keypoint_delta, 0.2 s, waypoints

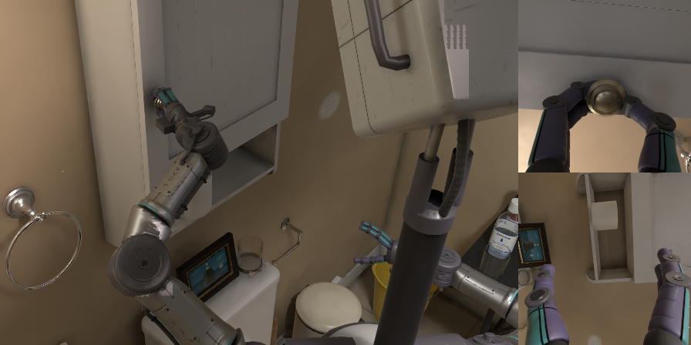R 260 888 974, -93 0 36, 0 -100 0, 83, tips 0 -50 96, 8 49 97, -8 49 97. L -156 564 981, -57 0 82, -1 100 0, 9, tips 0 14 94, 8 -8 95, -8 -5 93. Camera 937, 3 59 81, 100 -5 0

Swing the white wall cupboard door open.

R501500499499500501499500501t500500500i500500500m500500500 L503499498501492500501510500t500481491i500517491m500510497
